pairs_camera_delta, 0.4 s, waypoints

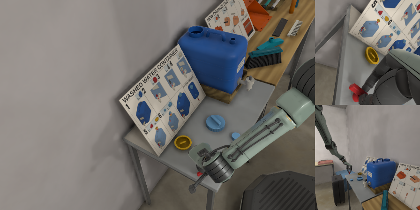R 179 242 980, 33 57 75, -42 -62 66, 0, tips 19 42 148, 22 66 150, 8 52 83, -13 49 74. Camera 935, -10 -69 -71

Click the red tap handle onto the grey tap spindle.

position x=+3 y=-38 z=-17 rotation rx=-2.2 ry=-2.3 rz=-2.5 thumb thumb_x=+2 thumb_y=+11 thumb_z=-3 index index_x=+2 index_y=-12 index_z=-4 middle middle_x=+0 middle_y=+0 middle_z=-5 ring ring_x=+0 ring_y=+1 ring_z=-5
